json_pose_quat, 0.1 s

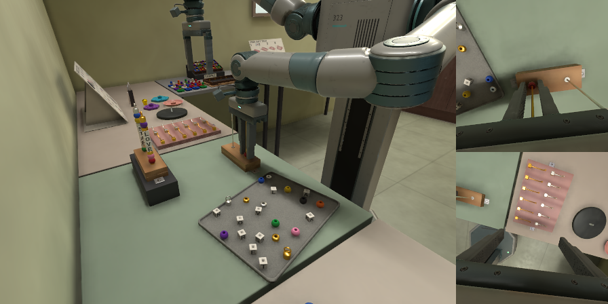R 459 -422 254, 0 0 -100, 0 -100 0, 128. L 530 -70 47, 0 0 -100, -14 -99 0, 27. Base. Camera 970 408 400, -53 -70 -47, -78 62 -4
{"right": {"position": [0.459, -0.422, 0.254], "rotation": [0.001, -1.000, 0.001, 0.001], "gripper": 0.128}, "left": {"position": [0.530, -0.070, 0.047], "rotation": [0.001, 0.997, -0.072, -0.002], "gripper": 0.027}, "base": [0.000, 0.000, 0.000]}

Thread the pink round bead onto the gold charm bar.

{"left": {"position": [0.530, -0.070, 0.054]}}
